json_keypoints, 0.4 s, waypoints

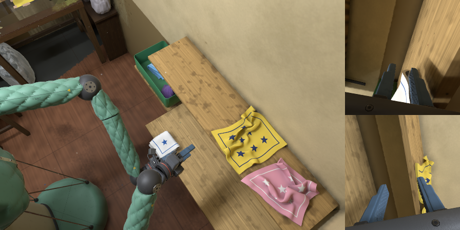R 802 -332 1123, 94 14 -31, 31 4 95, 50. L 786 -228 822, 100 0 1, 1 -5 -100, 24. Base. Camera 595 -554 2079, 23 37 -90, 83 -55 -2
{"right": {"points": [689.1, -347.9, 1160.0, 791.3, -333.0, 1089.6, 812.8, -330.0, 1156.1]}, "left": {"points": [666.0, -228.4, 820.8, 786.2, -229.0, 799.4, 785.9, -226.8, 843.8]}, "base": [0.0, 0.0, 0.000]}

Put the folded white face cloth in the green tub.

{"left": {"points": [666.3, -237.8, 820.8, 786.4, -238.4, 799.5, 786.1, -236.2, 843.9]}}
